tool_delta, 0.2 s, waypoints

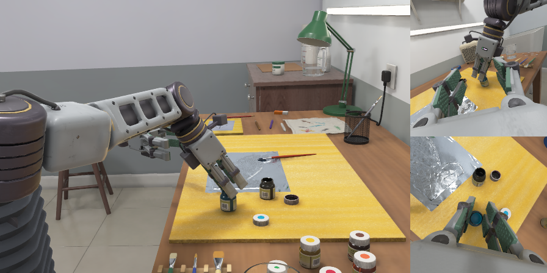R 41 362 854, 51 83 22, 39 0 -92, 26. L -80 300 952, 72 0 -69, -69 0 -72, 70. Camera 439, -1 28 96, 100 4 0

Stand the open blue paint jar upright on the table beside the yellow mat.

R497500504500500500490 L500500500500500500500
